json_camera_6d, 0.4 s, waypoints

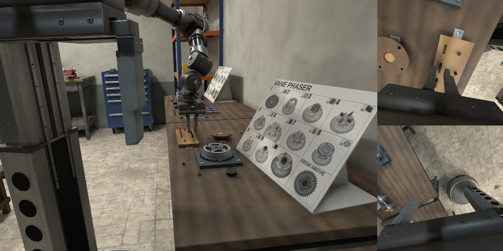R -107 2 209, 3 96 28, -99 0 10, 110. L 15 18 1031, 3 96 28, -99 6 -10, 19. Base. Camera 352, -3 -96 -27
{"right": {"position": [-0.107, 0.002, 0.209], "rotation": [-0.100, 0.279, -0.955, -0.995, 0.001, 0.104], "gripper": 0.110}, "left": {"position": [0.015, 0.018, 1.031], "rotation": [0.113, 0.274, -0.955, -0.993, 0.062, -0.100], "gripper": 0.019}, "base": [0.000, 0.000, 0.000]}

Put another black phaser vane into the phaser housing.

{"right": {"position": [-0.107, 0.003, 0.209], "rotation": [-0.100, 0.279, -0.955, -0.995, 0.001, 0.104], "gripper": 0.110}, "left": {"position": [0.016, 0.030, 1.034], "rotation": [0.112, 0.272, -0.956, -0.993, 0.066, -0.098], "gripper": 0.019}, "base": [0.000, 0.000, -0.001]}
